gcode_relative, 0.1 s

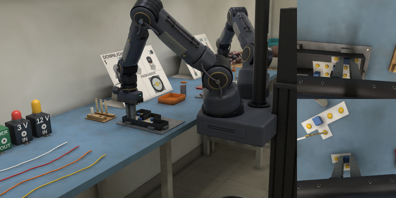R 431 -612 18, 0 0 -100, 17 99 0, 13. L 419 288 29, -1 0 -100, 100 -1 -1, 13. Base. Camera -488 1276 486, 61 -75 -27, -78 -62 -6

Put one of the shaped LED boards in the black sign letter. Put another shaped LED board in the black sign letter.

T1 G91 G1 X0.0 Y0.0 Z0.0 A0.0 B0.0 C0.0 S6.9
T2 G91 G1 X0.7 Y-0.3 Z-0.7 A0.0 B0.0 C0.0 S6.9
